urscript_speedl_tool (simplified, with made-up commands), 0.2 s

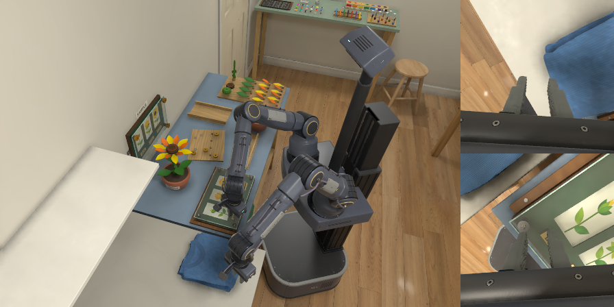R 41 1266 835, 0 100 0, -68 0 73, 26. L 58 1205 540, -1 100 0, -68 0 73, 28. Base. Camera 1335, 2 72 69, 100 -2 0

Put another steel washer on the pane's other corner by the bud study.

right: speedl(in_tool([-0.095, 0.205, -0.015, 0.00, 0.00, 0.00]), a=5)
right: rq_move(194)
left: speedl(in_tool([-0.001, 0.002, -0.001, 0.00, 0.00, 0.00]), a=5)
left: rq_move(190)
set_base([0.000, 0.000, 0.00])
